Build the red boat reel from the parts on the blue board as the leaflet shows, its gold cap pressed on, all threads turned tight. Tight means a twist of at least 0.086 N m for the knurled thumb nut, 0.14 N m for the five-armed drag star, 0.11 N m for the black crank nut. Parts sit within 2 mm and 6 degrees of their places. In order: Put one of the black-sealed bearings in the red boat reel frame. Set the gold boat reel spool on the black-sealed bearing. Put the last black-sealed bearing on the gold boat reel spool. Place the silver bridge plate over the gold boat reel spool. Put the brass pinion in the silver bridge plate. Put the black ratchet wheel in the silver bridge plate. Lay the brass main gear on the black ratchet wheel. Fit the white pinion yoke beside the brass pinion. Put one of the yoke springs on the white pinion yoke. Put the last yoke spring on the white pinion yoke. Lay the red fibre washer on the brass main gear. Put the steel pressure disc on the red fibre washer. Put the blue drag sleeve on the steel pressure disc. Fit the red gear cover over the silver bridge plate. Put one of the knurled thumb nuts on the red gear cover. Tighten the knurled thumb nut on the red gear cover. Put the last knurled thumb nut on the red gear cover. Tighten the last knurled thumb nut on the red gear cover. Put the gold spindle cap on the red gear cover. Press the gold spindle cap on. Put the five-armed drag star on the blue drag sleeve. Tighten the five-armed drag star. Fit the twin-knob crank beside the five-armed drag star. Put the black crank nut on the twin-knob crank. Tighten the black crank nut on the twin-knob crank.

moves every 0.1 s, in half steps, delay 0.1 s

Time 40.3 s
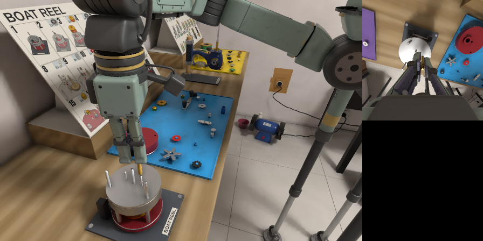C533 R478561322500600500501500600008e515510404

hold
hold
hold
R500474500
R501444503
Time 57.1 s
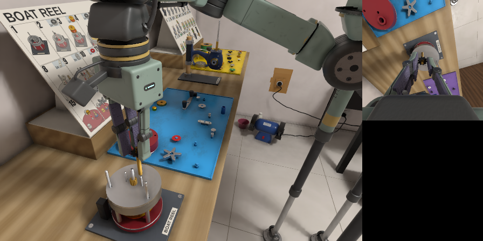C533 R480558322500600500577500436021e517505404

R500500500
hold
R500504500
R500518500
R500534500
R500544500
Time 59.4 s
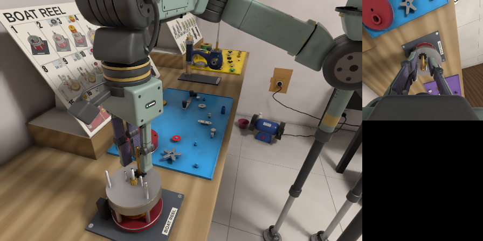C533 R480562322500600500577500436026e516508405

R501414514500492500500
R500424535500482500500
R499456564500466500500
R502492589501454498500
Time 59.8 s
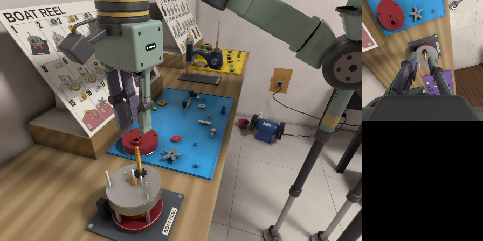C533 R480545327499600500583500444026e519501406

R501522598501450498500
R500536599501448498515
R501542598500448500500
R502542596502448501500
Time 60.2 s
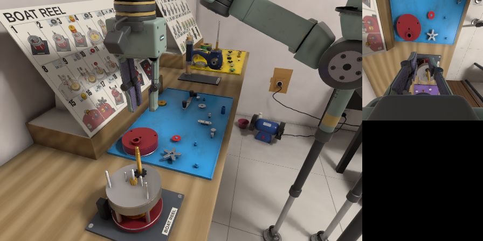C533 R480551351500600499599500484032e527509426

R502542596502448501500e548520565
R501540598501448498500e553514561
R501540598501450498500
R501542598501450498500
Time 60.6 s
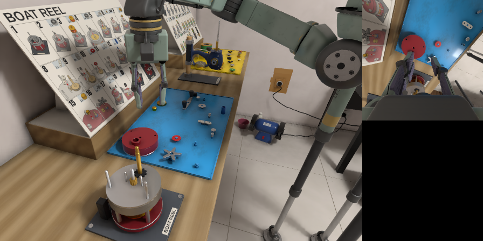C533 R480560372500600500598500522041e538515440

R502542596500448500500
R500540595502448501500e557512545
R500540595502448501500e558500539
R502540596502448501500e553518536
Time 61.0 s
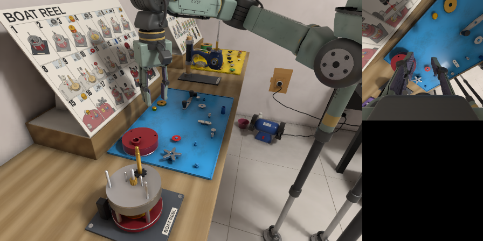C533 R480568390500600500585500553041e547520448

R502540596500450500500e548534533
R500542599501450498500e547536530
R501542598503450499500e541536524
R501544586502452501500e537530519
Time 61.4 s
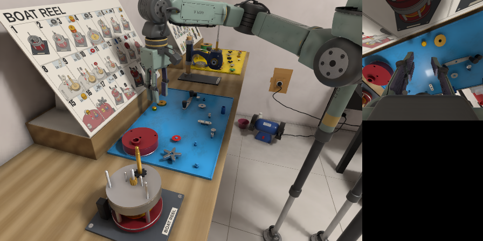C533 R481578414500600500555500583041e560528456

R500540567500462500500e527526513
R500532548500474500500
R500518523502486501500
R500504507502496501500
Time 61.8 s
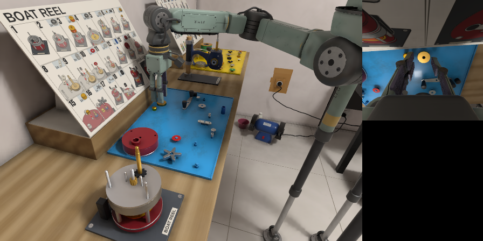C533 R481585425500600499537500593041e564532458

hold
hold
R501510498
R501520498
R501522498
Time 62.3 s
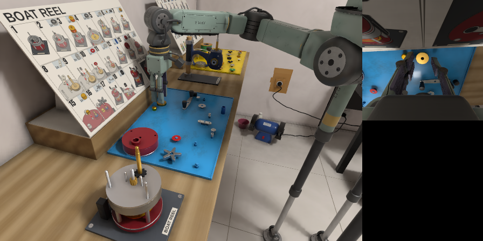C533 R481586425500600500537500593041e565533459

R500520500
hold
hold
hold
